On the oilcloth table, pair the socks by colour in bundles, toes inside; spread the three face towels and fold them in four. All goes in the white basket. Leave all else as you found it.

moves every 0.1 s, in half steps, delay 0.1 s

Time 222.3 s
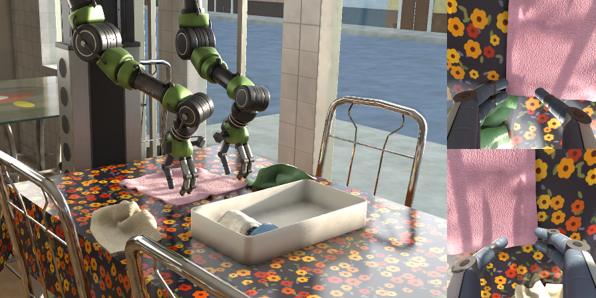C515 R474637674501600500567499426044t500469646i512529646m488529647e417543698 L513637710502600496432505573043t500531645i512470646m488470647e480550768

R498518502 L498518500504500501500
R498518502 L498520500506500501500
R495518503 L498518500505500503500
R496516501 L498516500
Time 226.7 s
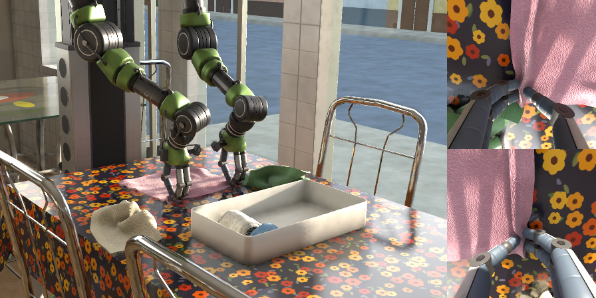C515 R471643676500600500568500427003t500489646i512510647m488509647e418542697 L511643712501600500432501573005t500511646i512489647m488489647e482550765

Ri500493499m500493499 Lt500493497i500505498m500505498
Ri500497499m500492499 Lt500483492i500512494m500513495
Rt500513494i500490495m500490495 Lt500475486i500520490m500520491
Rt500523489i500483491m500483491 Lt500474484i500521489m500521490
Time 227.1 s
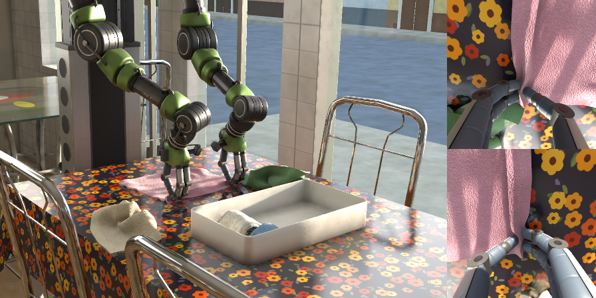C515 R471643676500600499568500427002t500487646i512507647m488505648e418542697 L510644712500600500432500573001t500510645i512491646m488492646e482550766

R497504504502500500500t500530483i500478488m500479487
hold
Rt500528484
hold
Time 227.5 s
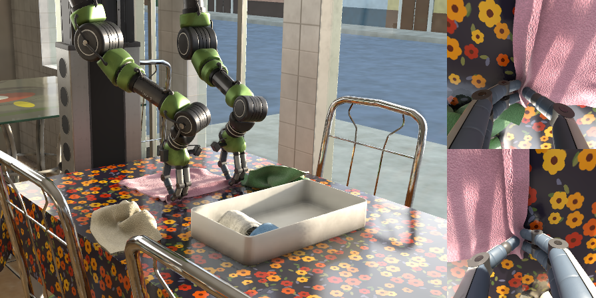C515 R471644676500600500568500427000t500489645i512506647m488505647e418542697 L510644712500600500432500573000t500509644i512491646m488492646e482550766

hold
R498494502498500498500 L498492502498500500500
R496484501497500495500 L496482501496500497500
R494468499493500492500 L495468497493502494500
R491456496489502492500 L493456492491502492500
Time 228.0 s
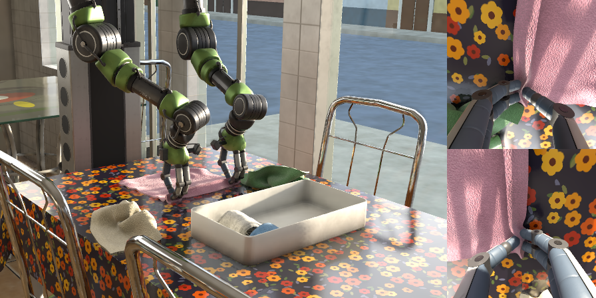C515 R471641676502600499568498427000t500489645i512506647m488505647e414544699 L510641712502600498432503574000t500509644i512492646m488493646e480550768

R486452489488504489500 L491452486490502490500
R483454482488504489500 L488454479488502489500
R483460474488504489500 L488460471488504489500
R484466470488504489500 L487466465488506489500
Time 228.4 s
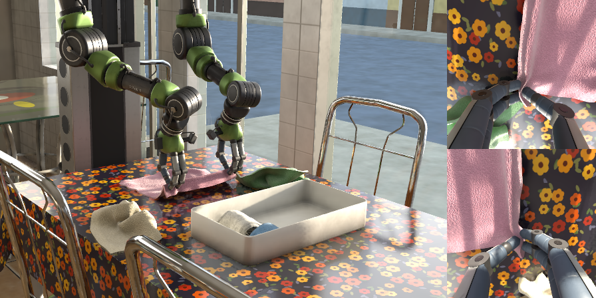C515 R469634674507599492566489426000t500490645i512506647m488505647e406547703 L509634709507599492434511574000t500509644i512492646m488493646e477551772

R487478465488506489500 L493478458488506489500
R489488463489506492500 L498488453488506491500
R496496460489506492500 L504496450489506492500t500475486
R502498460489506492500 L510498451491506492500
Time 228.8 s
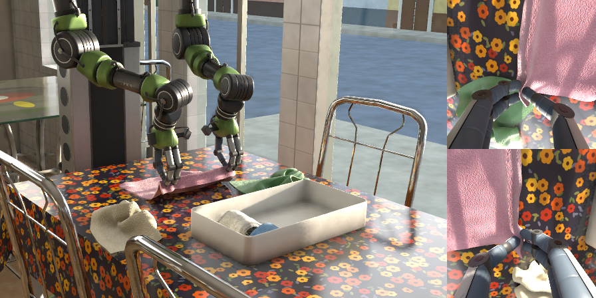C515 R467631667513598485563481425000t500490645i512506647m488505647e400549705 L508630701513598485437520575000t500509644i512492646m488493646e476551773

R504500460491506494500 L512500451491504494500
R508500461491504494500 L514498452491504494500
R510500461493504496500 L516500452493504494500
R512500462495504495500 L520500453495506495500
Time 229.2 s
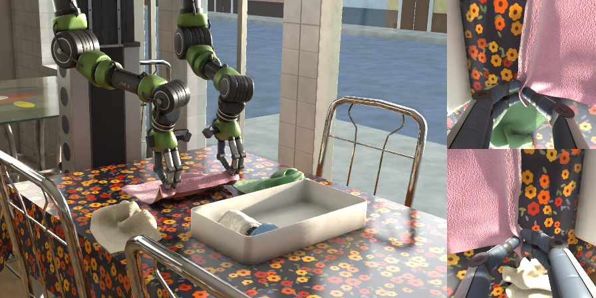C515 R468631660516597480560474424000t500490645i512506647m488505647e400549704 L510630692516597480440526576000t500509644i512491646m488493646e478550768

R514504462495506497500 L522504455495506497500
R516510463495506497500 L522510455495506497500
R516518464496506497500 L521516459
R515522466496504497500 L520520461496504497500
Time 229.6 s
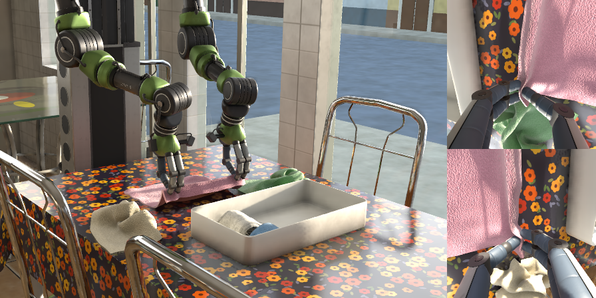C515 R471632653517596476557471423000t500490645i512506647m488505647e404547701 L514632684517596476443530577000t500509644i512491646m488493646e481549761

R516522471498504498500 L518522465498504498500
R516522473498504498500 L517524469498504498500
R512518480498504500500 L513518476498504500500
R509514486 L512514484
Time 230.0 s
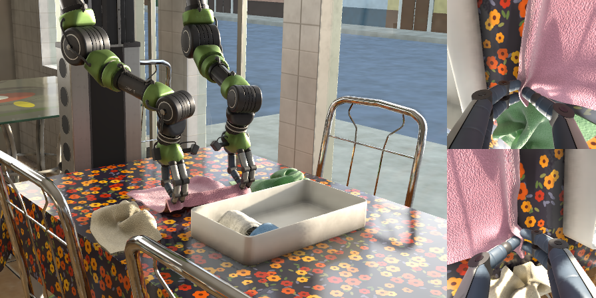C515 R474636647518595475554469422000t500490645i512506647m488506647e409545696 L518636678518595475446531578000t500509644i512491646m488493646e485547753

R504506493
hold
hold
hold
